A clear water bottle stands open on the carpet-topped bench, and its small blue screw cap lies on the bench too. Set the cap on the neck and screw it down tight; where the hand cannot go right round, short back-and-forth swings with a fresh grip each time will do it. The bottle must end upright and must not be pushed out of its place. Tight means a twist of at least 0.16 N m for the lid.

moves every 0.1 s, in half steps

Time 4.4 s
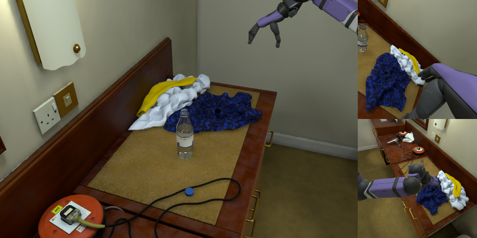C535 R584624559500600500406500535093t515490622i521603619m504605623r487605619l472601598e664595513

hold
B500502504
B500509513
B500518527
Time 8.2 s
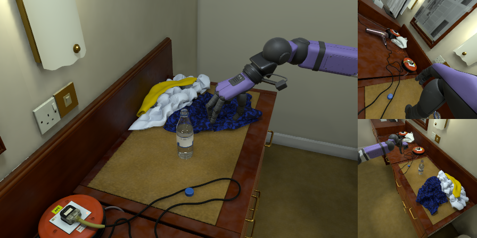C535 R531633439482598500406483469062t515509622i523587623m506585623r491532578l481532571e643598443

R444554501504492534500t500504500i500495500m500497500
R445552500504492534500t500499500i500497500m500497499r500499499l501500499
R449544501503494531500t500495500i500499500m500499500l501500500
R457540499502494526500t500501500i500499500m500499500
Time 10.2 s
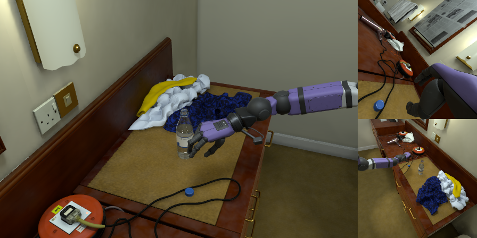C535 R513669440450587501420454461050t515515622i523580623m506580623r492531579l482532570e637615444

R500536500e500540500
R500538500e500540500
R500540500e500540500
R500540500e500540500
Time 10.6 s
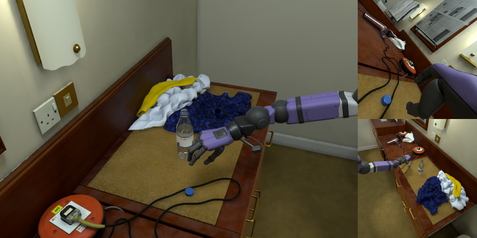C535 R513678440450587501420454461050t515515622i523580623m506580623r492531579l482532570e637624444

R500540500e500540500
R500540500e500540500
R500534500e502540501
R500522500e503538499
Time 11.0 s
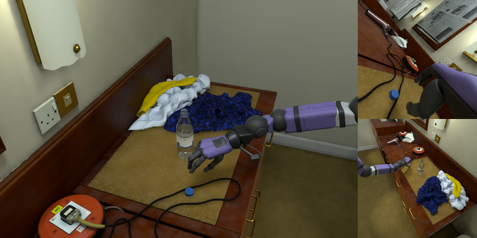C535 R513686440450587501420454461050t515515622i523580623m506580623r492531579l482532570e637633444

R500510500e503522499
hold
hold
hold
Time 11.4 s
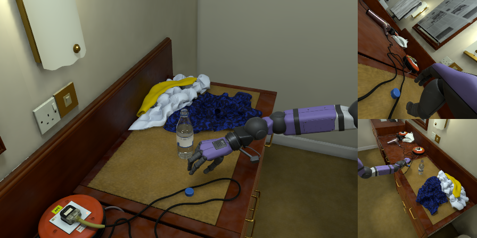C535 R513687440450587501420454461050t515515622i523580623m506580623r492531579l482532570e638635444

hold
R493508496500500491500
R484514491500498479500t500501499i500499500m500499500
R477518487499498472500
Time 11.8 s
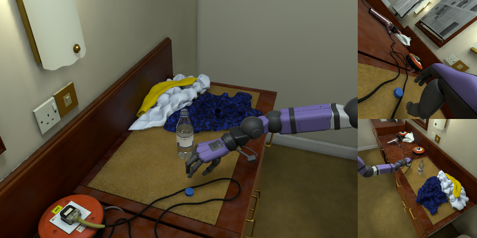C535 R511690438459591500416463460049t515516622i523579623m506580623r492531579l482532570e634634445

R477522487500498468500t500501500i501500500m500501500
R478524486499498465500t500506500i500498500m500498500r500500498l500500499
R477522487501498466500t500501500i500499500m500499500r500500499l500500501
R480520487500498468500t500503500i500498500m500498500r500500499l501500500
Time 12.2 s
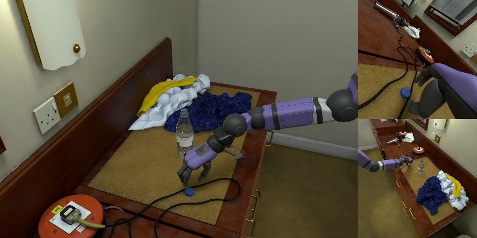C535 R508695435483599500410485459045t515519622i524578623m506579623r492531578l482532570e620628446

R482520488500498470500t500498500i500499500l500500501
R482526490500498475500t500502500i500498500m500498500l501500500
R487532491501500482500t500498500i500501500m501500500l500501501
R496532495500500491500i500501500
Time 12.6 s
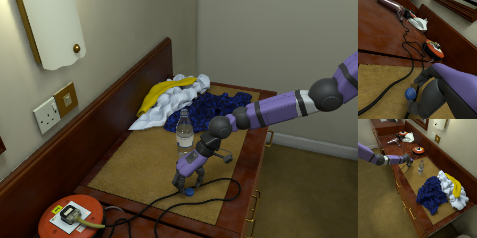C535 R505701433499600500409499458043t515519622i524577623m506577623r492531578l482532570e605619447

R501528498t500503500i500496500m500496500
R502518501500502500500t500511500i500488500m500489500
Rt500512500i500488500m500489500
R500500500500502500500t500511500i500491500m500489500
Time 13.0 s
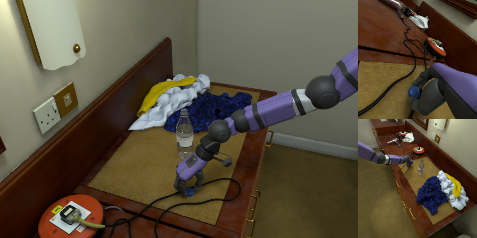C535 R505704433500600500409500459027t515526622i524568623m507568623r492531578l481532571e602617447

Rt500499500i500496500m499500500
Rt501507497i499495499m499497498r500500499l501500499
Rt502517494i499491498m499493497r500499496l501499496
R500498500t503523491i498489497m500490496l502499496
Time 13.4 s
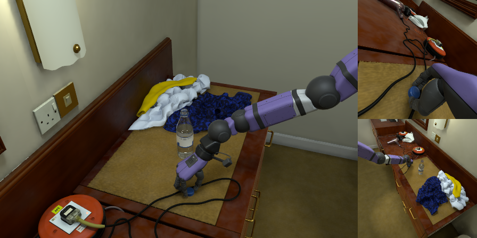C535 R505704433500600500409500459024t515527622i524566623m506567622r492531576l482532568e602617446

R501476503501500503500t502521492r500499496l502499496
R501452510501500507500t502522492i498487497m500489496r500499496l502500496
R504430523503498515500r500499496l501499496
R502416533505496523500r500499496l501499496
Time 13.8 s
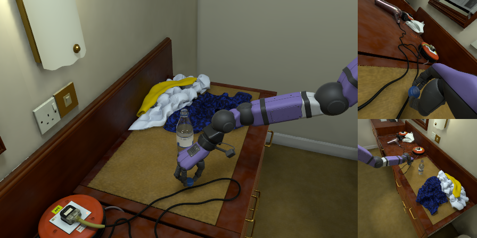C535 R505692437491600502409493458023t516528621i524566623m506567622r492530572l483531563e610623447

R503414540507494529500r500499496l501499496
R504418543508494532500r500499496
R501420544507494533500r500499496l500500497
R503422545507494533500r500499496
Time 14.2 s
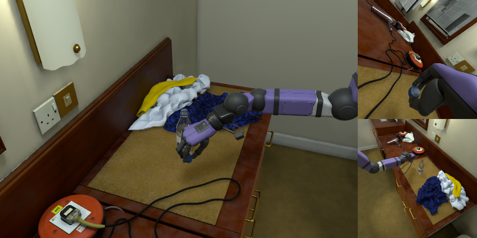C535 R505674446468594506415474454023t516528621i524566623m506567622r492528567l483530558e622629449

R502420547507494533500
R502422547506494531500r500500497l500501499
R500422550506492526500
R499422556506492522500
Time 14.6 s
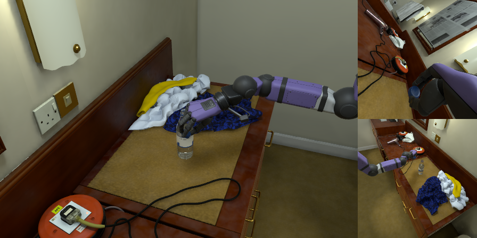C535 R504656456448585508425459448023t516528621i524566623m506567622r492528565l483531557e626631453

R496434562503492504500
R494452561500490484500r500501498
R490470556498492474500
R494488544497494469500
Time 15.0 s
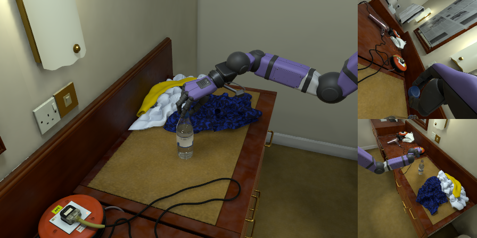C535 R503647469457590505425467443023t516528621i524566623m506567622r492529564l483531556e617623464

R493496537496494466500
R490492538497494464500
R493492537498494467500
R494494536497494469500
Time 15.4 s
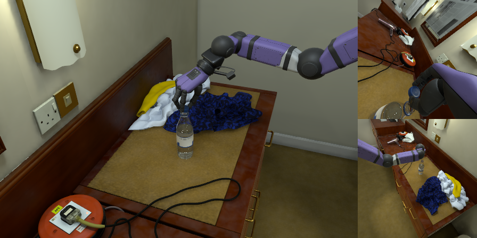C535 R502647476480598502421485440023t516528621i524566623m506567622r492529564l483531556e602608475

R494496531498494471500
R494492527499496477500
R497496519499498481500
R498498515500498484500
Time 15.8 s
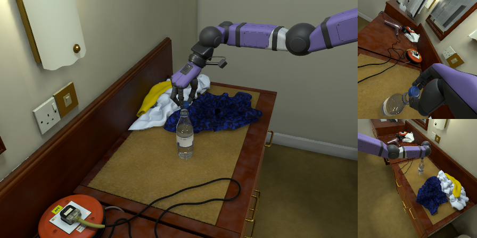C535 R502646482497600500421498438023t516528621i524566623m506567622r492529564l483531556e592590482

hold
hold
hold
R499500502500500500500t501521493
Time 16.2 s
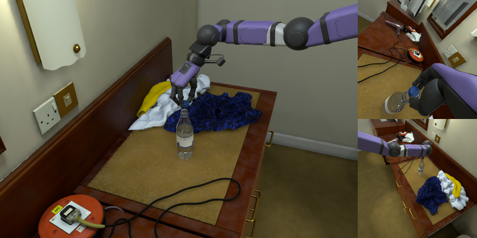C535 R502646482499600500422500438023t516528621i524566623m506567622r492529564l483531556e590586483

hold
R500504500
R500508500
R500512500
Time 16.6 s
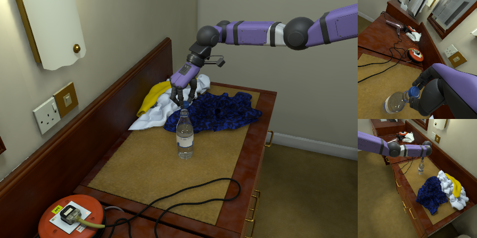C535 R502647482500600500422500438024t515527622i524565623m506566622r492529564l483531556e590586483

R499512502
R499512502
R500510500
R500510500
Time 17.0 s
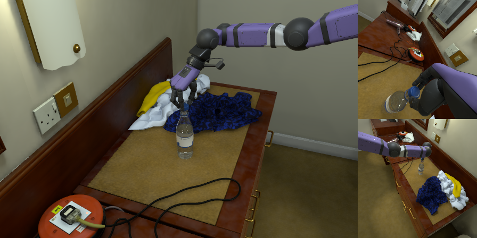C535 R502649483500600500422500438024t515527622i524565623m506566622r492529564l483531556e591587483

R500512500
R500512500
R500510500
R500510500
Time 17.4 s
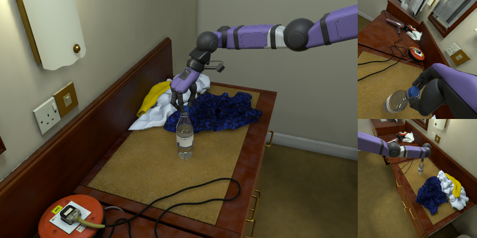C535 R502652483500600500422500438024t515527622i524565623m506566622r492529564l483531556e591587482

R500510500
R500510500
R500510500
R502510501t503522492m500490497
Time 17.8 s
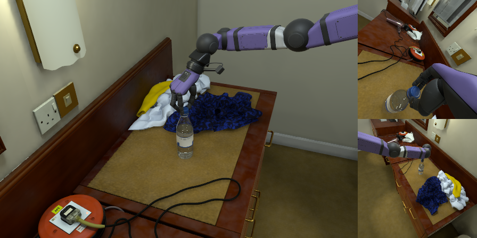C535 R501653483499600500422500438023t514527622i524565623m506566622r492529564l483531556e591587482

R500500500
R503498499
hold
hold
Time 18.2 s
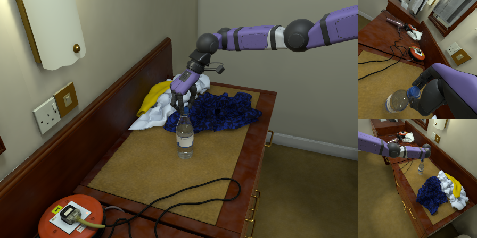C535 R502653483499600500422500438023t515527621i524565623m506567623r492529564l483531556e591587482

hold
hold
R504512500498504499500
R507520499499510497500t504525491i497485496m500488496
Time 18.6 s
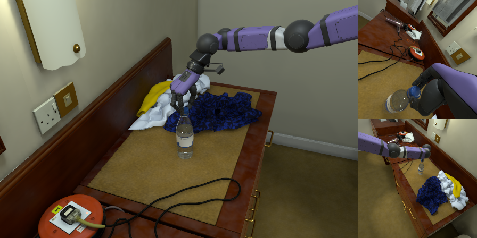C535 R502653483499600500421499439023t514528621i524565623m506567623r492529564l483531556e591588482

R508520498499518497500t504525490m500488495
R508518498499526497500t504526490
R508518498501540498500
R506518497501554498500
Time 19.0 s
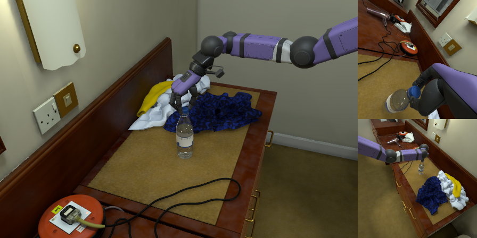C535 R502654483500600500408500460023t514528621i524565623m507566622r492529564l483531556e596599477

R509518496499562497500
R508518498499566497500
R509518496501562498500
R509516496501552498500
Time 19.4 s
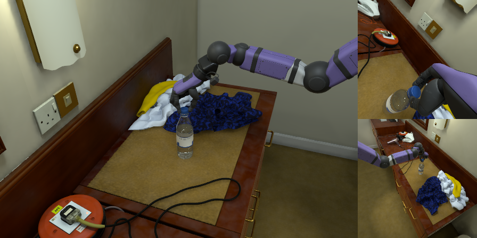C535 R502654483500600500400500505023t514528621i524565623m507566622r492529564l483531556e605615465

R509516496501544498500
R506516497501540498500
R507516495501538498500
R507516495501536498500m499487495
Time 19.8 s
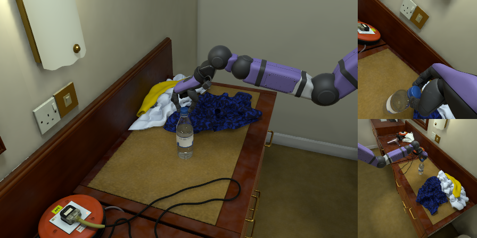C535 R501654483499600499405500531023t514528621i523565623m507567622r492529564l483531556e607620455

R507516495499536497500
R506518497499540497500
R506518497502548496500
R506518494502554496500
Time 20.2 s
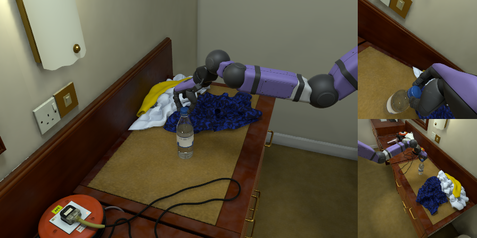C535 R502654483499600499422499562023t514528621i523565623m506566622r492529564l483531556e601616447

R506518494500560496500
R506518497500566496500
R506518494500564496500
R507518495500562496500
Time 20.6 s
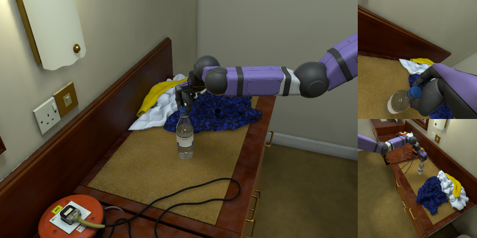C535 R501654483499600499458500591023t514528621i523565623m506566622r492529564l483531556e588603440

R509518496500552496500
R509516496500538496500
R509510496500524496500
R504500497501510498500t504525491i498486496m500488496
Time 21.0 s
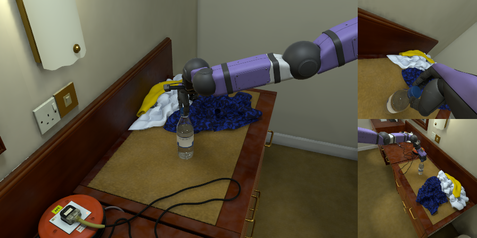C535 R502654483500600500482500598023t514528621i523565623m506566622r492529564l483531556e578587438

R501494498500500500500t502512496i499493498m500494498
R500494500t500500499i500501500m500500499r499500500
R499496502500496500500t500499500i500501500m500501500r500500499
R497496501500494500500t500498500i500502500m500503500r501500500
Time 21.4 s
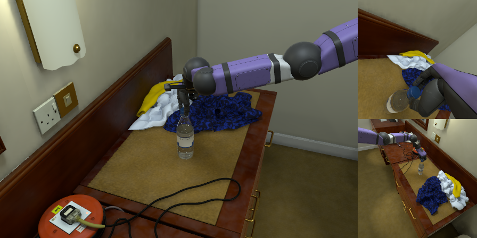C535 R502653483500600500479500598028t514525622i524567623m506568622r492529564l483531557e578588438

R500498500500490500500t500497500i500503500m500503500r501500500
R498498499500480500500t500492500i500511500m500509500r500500503l500499504
R500502500500464500500t500493500i500509500m500508500r499500503l499500505
R500502500500450500500t501496500r499501509l500499507
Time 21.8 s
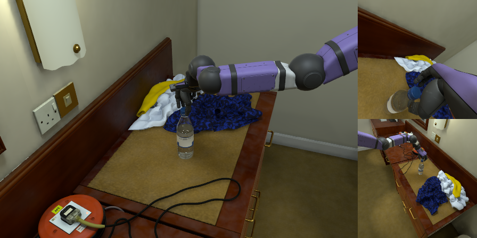C535 R501653483500600500460500591043t514518622i524577623m506577622r492529567l482531560e583596439

R502502501500440500500m500501501r499501507l500501508
R502500501499434502500l500501505
R501500503501436503500m500499500r499501503l500502504
R502500501502444501500r499501503l500501505
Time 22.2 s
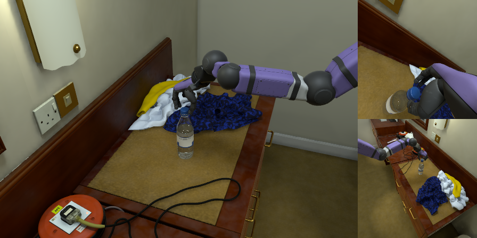C535 R502653483500600501422500563044t515518621i524577623m506577623r492530575l482532567e597612444

R500500500500450500500r500501503l500501504
R500500500499456502500r500501502
R502500501497462501500
R501502498497466501500
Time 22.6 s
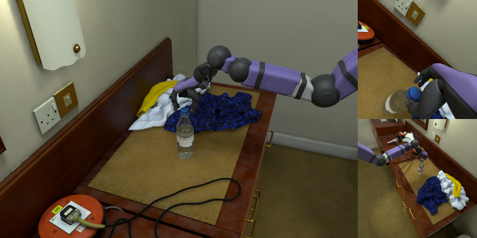C535 R501653483500600501406500535044t515518621i524577623m506577623r491532578l482532570e605618451

R500500500499468502500
R503502499497468501500
R500502500497466501500
R497502501497462501500
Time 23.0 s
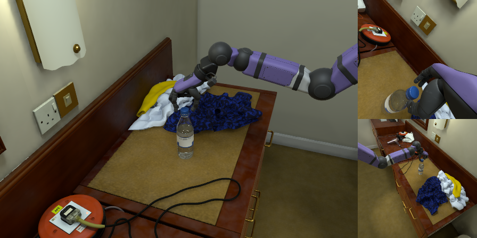C535 R502653483499600502401499510044t515518621i524577623m506577623r491532578l482532570e607618460

R498502499498456499500
R499502502498446499500
R500502500496438498500
R500500500496438498500
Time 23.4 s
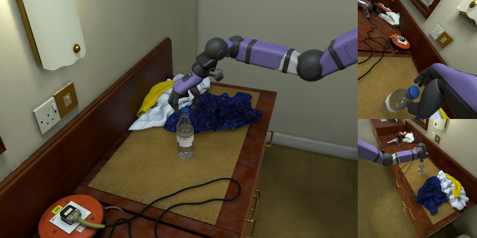C535 R502653483500600502405500469044t515518621i524577623m506577623r491532578l482532570e601608472

R498498499496440500500
R501498498496450498500
R500498500496462498500
R499498497498478499500
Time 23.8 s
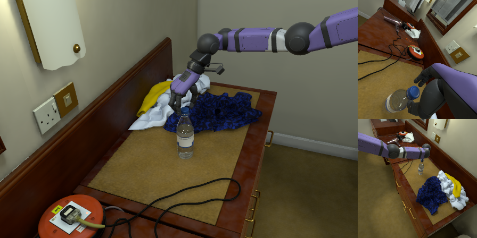C535 R502653483500600500421500439044t515518621i524577623m506577623r491532578l482532570e592590481

R500498500500492500500
hold
hold
R500500500i500499500
R504500497498502499500t500508500i500490500m500491500
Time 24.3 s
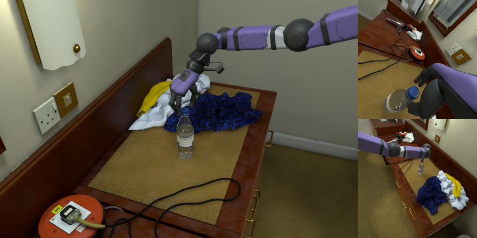C535 R502653483500600501422500438044t515518621i524577623m506577623r491532578l482532570e591587482

R506500497498504499500t500511500i500487500m500488500
R505500498500504500500t500511500i500486499m500488500
R502500501500504500500t500509500i500493499m500495500
R499500502500504500500t500502499i500497500m500498499
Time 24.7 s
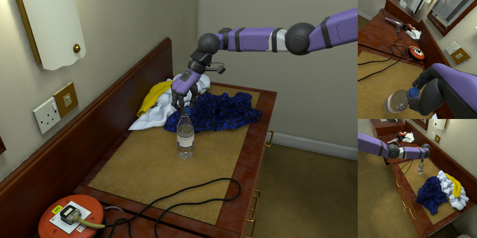C535 R502653482500600500420500440025t515525622i524565623m506567624r491532578l482532570e592590482

R500502500500506500500t501513496i499494499m500493497r500499497l501500498
R505512498500508500500t503523491i498488497m499487495r500499496l502499496
R507520499498510499500t503526490i498486496m499486494r500499496
R509520500499516497500t504526490i498486496m499484494r500499496l502499496
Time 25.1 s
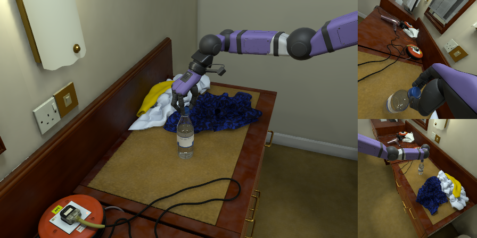C535 R503654482500600500417499444022t515528621i524563623m506567623r492531575l483531567e594594480

R507516499499526497500r500499496l501500496
R508516498501544498500r500499496l501499496
R508516498501560498500t503525490r500499496l501500496
R509516496499566497500r500499496l501500496
